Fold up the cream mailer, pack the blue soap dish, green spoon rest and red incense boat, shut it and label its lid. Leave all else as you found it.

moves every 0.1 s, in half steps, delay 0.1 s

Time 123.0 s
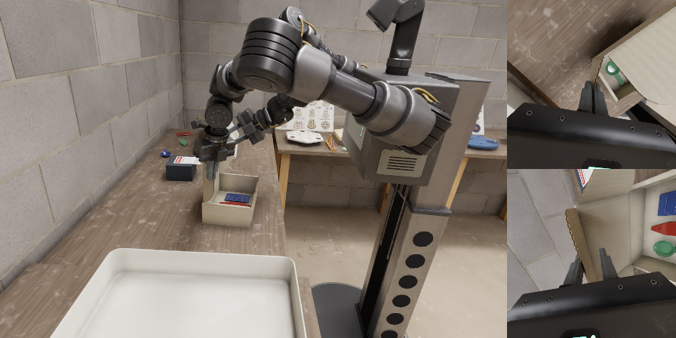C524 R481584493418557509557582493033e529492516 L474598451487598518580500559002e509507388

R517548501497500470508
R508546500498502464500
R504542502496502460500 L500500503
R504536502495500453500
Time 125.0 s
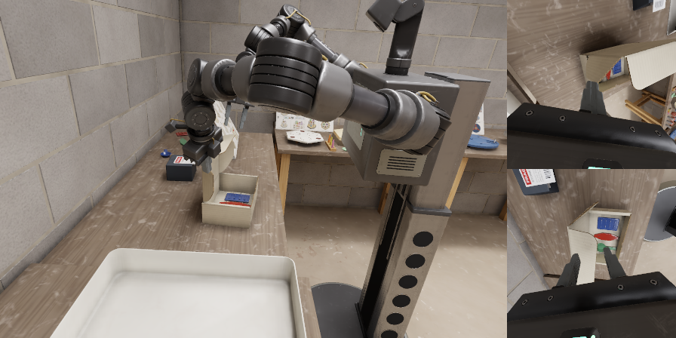C524 R486573509483598487596520521037e534486567 L472589442503588547544457579000e515515365

R488514589477422507500e532542604 L493522477536458468500
R484534571477426516500e524556592 L489528497525470477500
R479558554472430525500e513586588 L485534519518482487500
R476584536467436538500e508610587 L480542540507490493500
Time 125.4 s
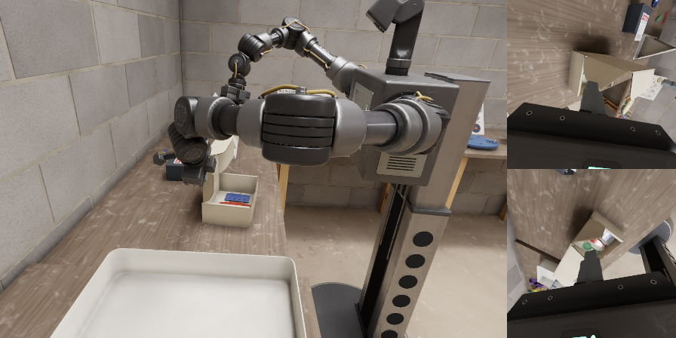C524 R484577527491593464570532564000e540495590 L471593439504573568508432573000e519530354

R474596518464446543500e509618575 L479542549
R480588507467456541500e506602551 L488528535500500500500
R484566501474466531500 L497512511
R491540490482478522500
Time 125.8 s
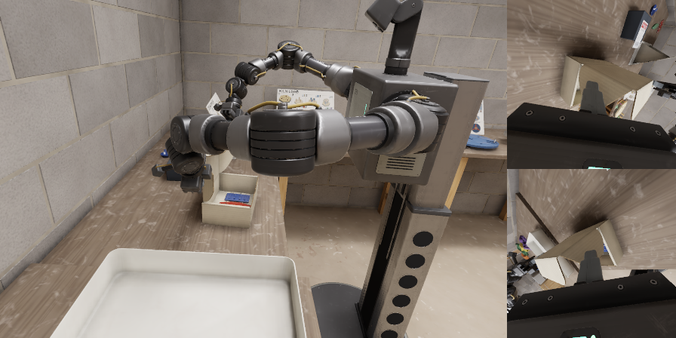C524 R479595532487578439529562573000e541517604 L467601447504571570503430571000e515536359

R494522478489488512500
R497510484495494507500
hold
hold
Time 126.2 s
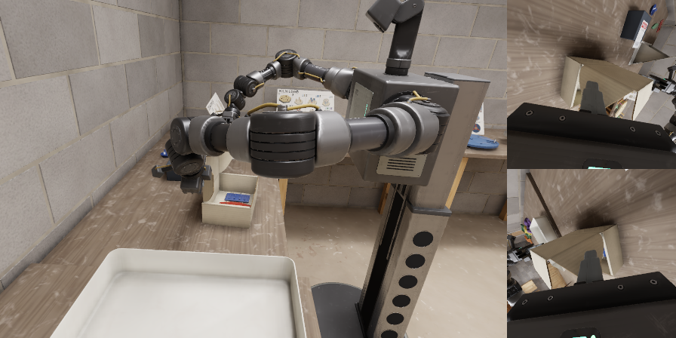C524 R477601529487571431514570570000e540525605 L467601446504571571503429571000e515536359

hold
hold
R493500480 L500500518
R486500461500498500500 L501500540500498500500
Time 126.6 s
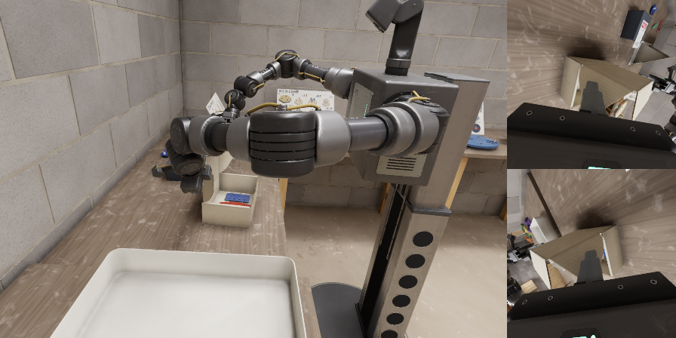C524 R477601529487571431513571570000e540525605 L467601447504571571503429571000e515536359

R487500450 L503500551
R491500451 L503500548
R496500460 L504500540
R499500469 L505500533
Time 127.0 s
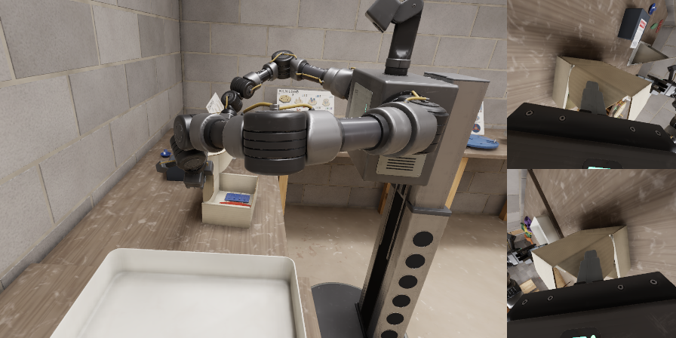C524 R475601521487571431513571570000e535526600 L467601455503571571503429571000e512537364

R502500479500500503500 L507500523501500504500e497494508
R508502485500500506500 L511502512501500507500e502494493
R525506488500500518500 L525506504503500519500e516508470
R543512488501498531500 L544514501504500531500
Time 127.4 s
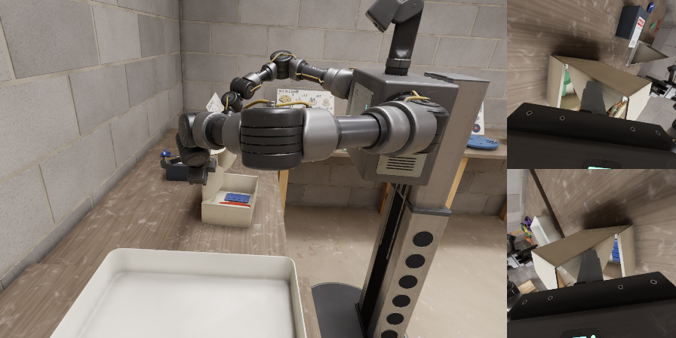C524 R475601517486571431512570570000e534526599 L469601459501571571504430571000e511536365

R553522487504498537500 L554522500504500537500
R550528487505498538500e527524532 L551528500505502538500
R545536487504500537500e521536527 L547536501505502538500
R540542488504498537500e521560527 L541540501507502537500
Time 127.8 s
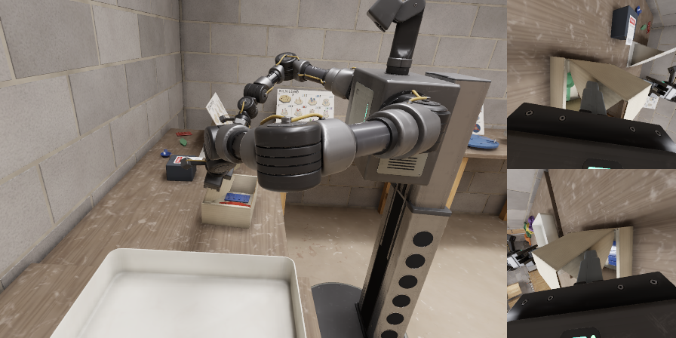C524 R484604516469567433494569572000e541528606 L478604458484567572521431569000e517541355

R536548489502498538500e524580530 L537546502505502536500
R529550490502498538500e523588522 L530548503504502537500e515536489
R523554490502500538500e522592515 L525552504505502538500e529572482
R517548492504500534500e521588508 L521548505505502536500
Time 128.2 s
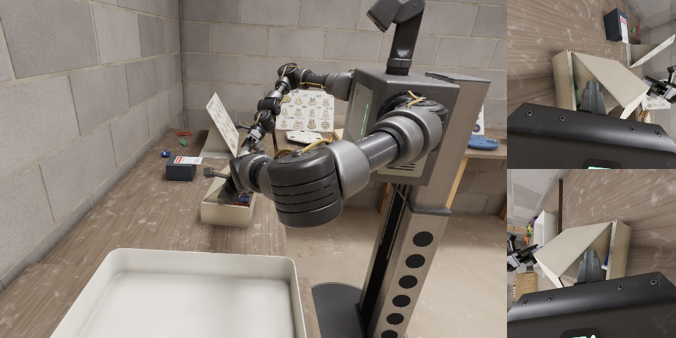C524 R492612515451558435476563574000e546542612 L485612457467558574540437567000e523550349

R512530495e512550505 L515530502
R503504500500498503500 L504504499501500501500
R498484510498498489500 L495484491499500487500
R497476524497500481500 L493476480498502483500
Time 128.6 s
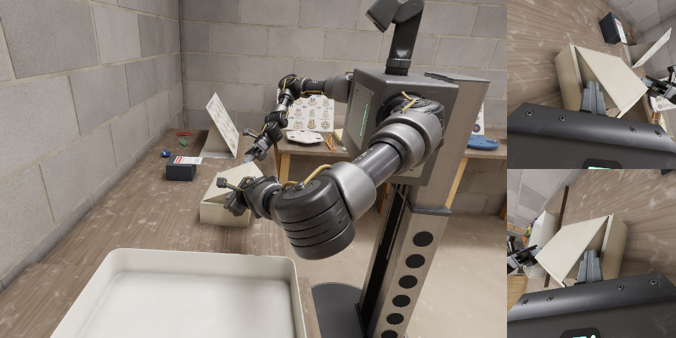C524 R494618515443552436467557575000e549552614 L488618457459551575548442566000e528560346

R498472537498500480500 L489472464498502483500
R501472545500500479500 L488474454497500479500
R502464536505508458500 L491480463486500467500
R503454524510520434500e468384470 L490486474473502452500
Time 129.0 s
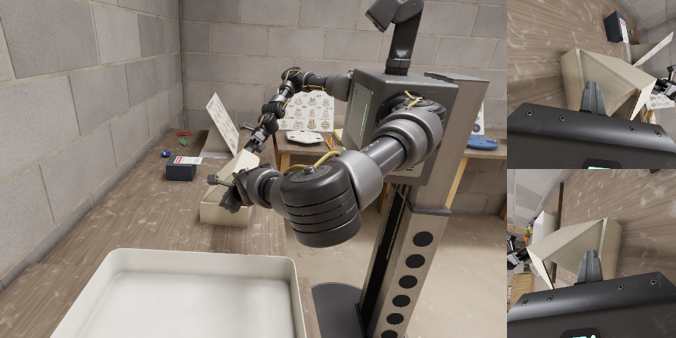C524 R494612521451558435475562574000e552543617 L486613451466557575541437566000e529552343

R502444517517526420500 L487488482467502443500
R506444516521528419530 L487490482467500443500
R507440510521538425500 L493496490471500453500
R507432502522548435500 L499504501478500466500
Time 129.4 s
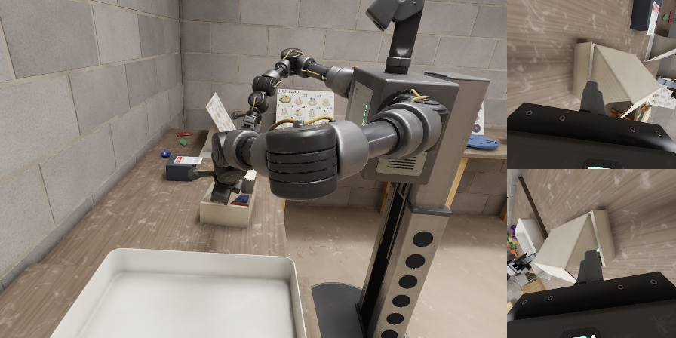C524 R495602526477582447518557580000e545520609 L483610446491578562519440578000e520538351

R503430492525560447500e467412419 L503522519487500480500
R500432482529570460540e472414412 L503534530493500490500e472508544
R497434473530576468540e472420404 L503530524
R498440462531578472528 L499512511
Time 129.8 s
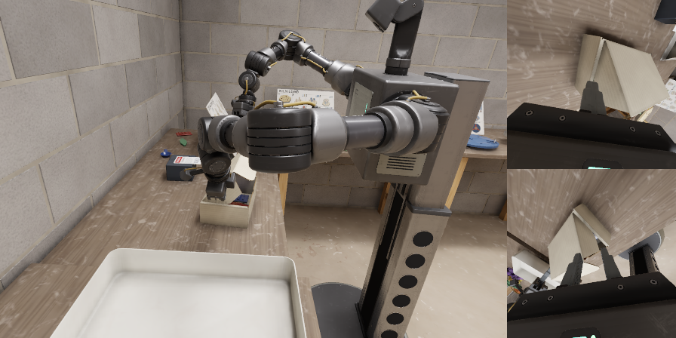C524 R495589525493594467567529568042e539503594 L484614449506585553509447584000e513536362

R496468430528578477500
R494496398525576483500
R490518382522570488500
R489524389519562491500
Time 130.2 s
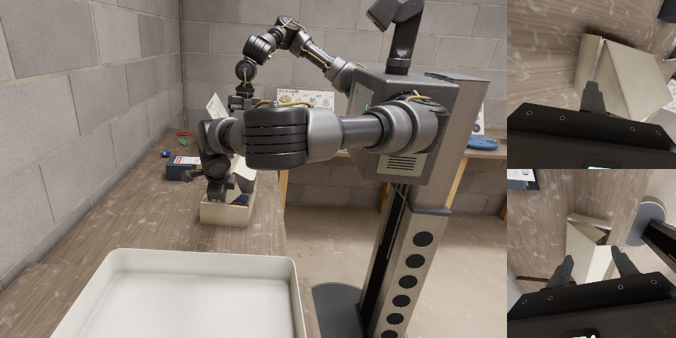C524 R494581512497599488597506525070e530493570 L484615451506585553509447584000e512536364

R493518418514546495500 L501500501
R498512448509530498500e488506424
R500504476504514499500
R499502493
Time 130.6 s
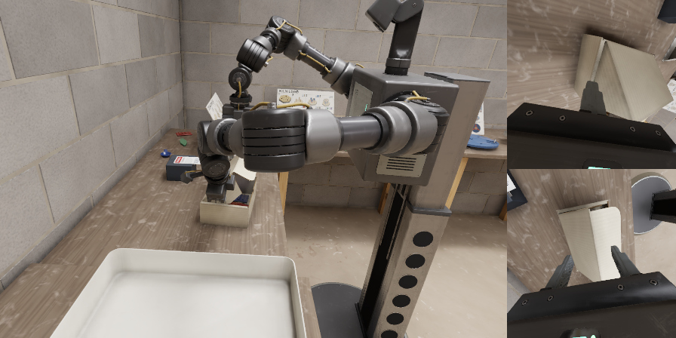C524 R493585494500600500600500491070e523496546 L483616450506585553509447584000e512536364

R499500501500500500500
hold
R500500500
hold
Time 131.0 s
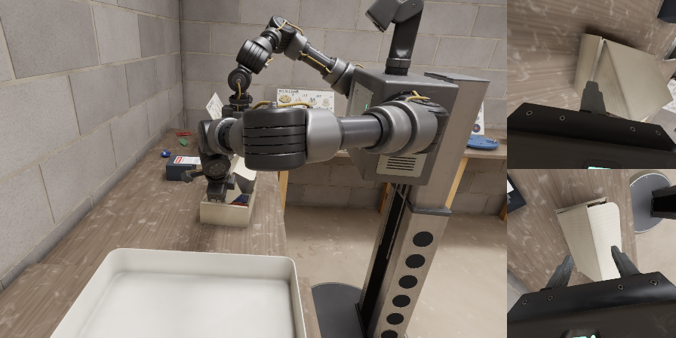C524 R492585493500600500599500489070e523496544 L484615451506585553509447584000e512536364

hold
R516520497501500510500 L498522513
R530542494502500517500 L496542525
R531558496500500518500 L496548525
R521560500501500516500 L496536517
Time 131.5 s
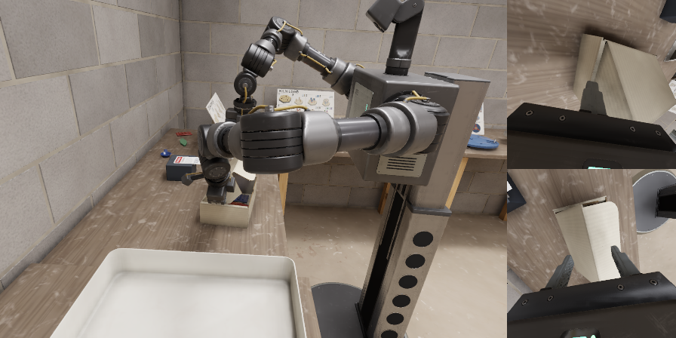C524 R495589492494600501599506489070e522497544 L483620453506585553509447584000e511539366

R504558499501500510500 L500526506
R492554500501500507492 L501516501
R482542500 L500508500
R483530502501500504482
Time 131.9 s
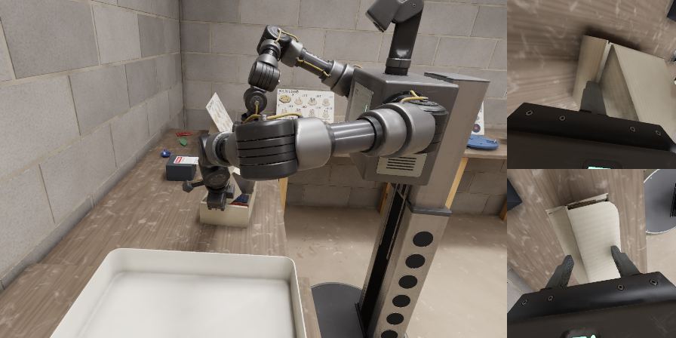C524 R497601492486599502598514489069e519504544 L483625455506585553509447584000e509543369

R484522503500500506500
R489520502501500507494
R496520501501500513500e499502490
R506526500502500520500e498504483
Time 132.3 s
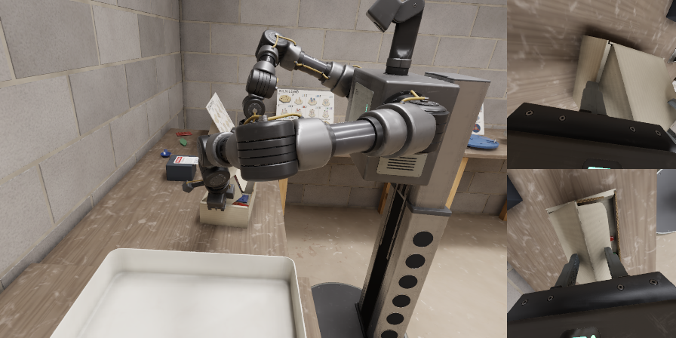C524 R494606492482598502598518489046e518508543 L483625455506584553509446584000e509543368

R510526499502500523500
R510526499503500521500
R508526500
R508528500501500504500
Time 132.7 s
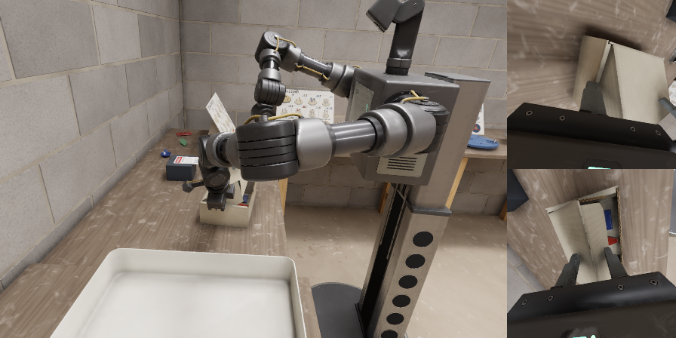C524 R496611492468595503594532489047e517509539 L483625455505584553509446584000e509543368

R510530499
R513532499500498497508
R518526500499500484500
R523518498497500470517
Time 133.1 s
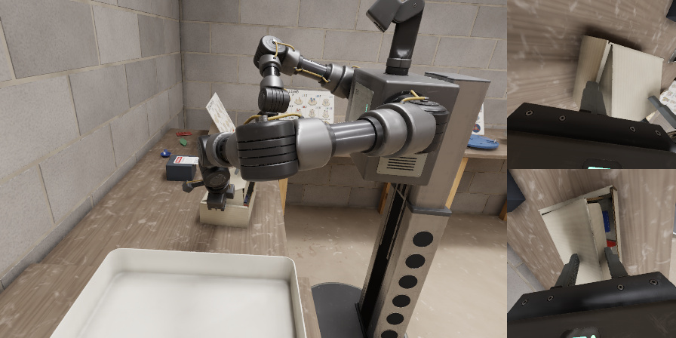C524 R498616492466594504593534490047e516513537 L483625455506584553509446584000e509543368

R521516500496500460500
R520520498495498459503
R516524499496500463500 L500504500
R511526498496500469500
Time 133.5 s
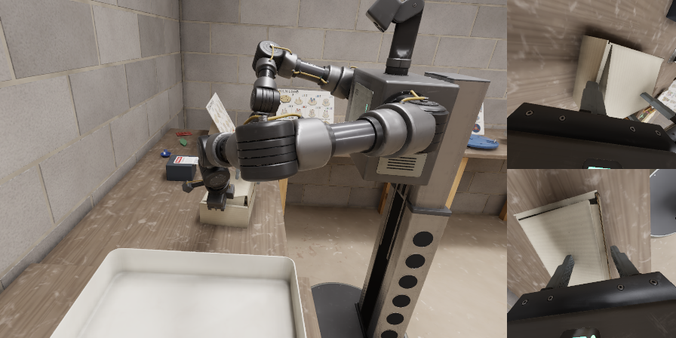C524 R502619491488599501599512489068e515517542 L483625455506584553509446584000e509543368

R507524499498500480500e496520498
R503522500
R501518501
R500514500
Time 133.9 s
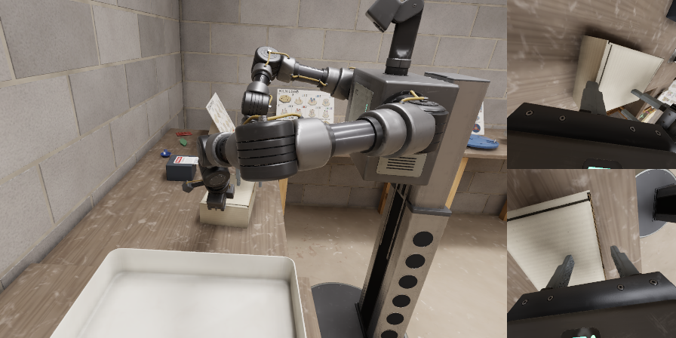C524 R504624491503600500599497489068e514522542 L483625455506584553509446584000e509543368

hold
hold
R497458506500500500500 L494464484492500500540
R489412515500500503500 L487428477482502498500
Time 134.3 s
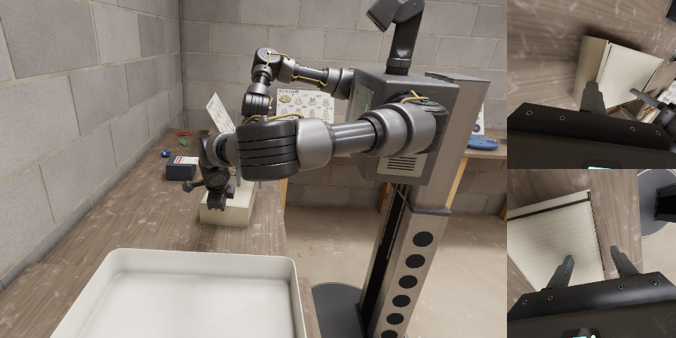C524 R504625491502600500599498489068e514523542 L483625455505584553509446584000e509543368

R464402543500498518500 L476426506460504498500
R441432575502496536468e524436559 L469456544439506496500e451404679
R418472601503494545500e522462572 L466474563435506497500
R408500610502492550500e517490579 L467482559441506497500
